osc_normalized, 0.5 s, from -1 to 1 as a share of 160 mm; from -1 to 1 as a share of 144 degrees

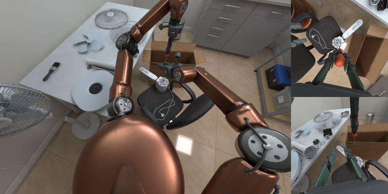R 480 463 977, 10 82 -56, 99 -13 0, 34. L 593 576 988, 1 -1 -100, 53 85 0, 27. Camera 151 56 1511, 18 39 -90, 90 -43 0

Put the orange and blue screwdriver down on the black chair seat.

[0.002, 0.001, 0.006, 0.000, 0.000, 0.000, 0.50, 0.003, 0.000, 0.022, 0.000, 0.000, 0.000, 1.00]
